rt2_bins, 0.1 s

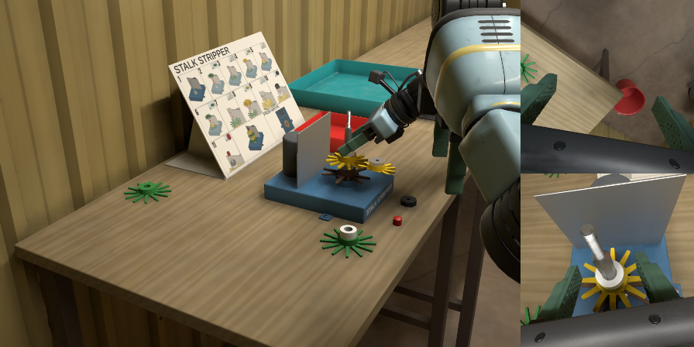R 551 -384 134, 74 -20 -65, -26 -97 1, 62. L 429 57 287, 0 0 -100, 0 100 0, 110. Base. Camera 581 824 629, 12 -90 -42, -99 -12 -2

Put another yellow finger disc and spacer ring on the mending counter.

0 128 128 124 127 129 128 111 128 128 128 128 128 128 0 128 128 128
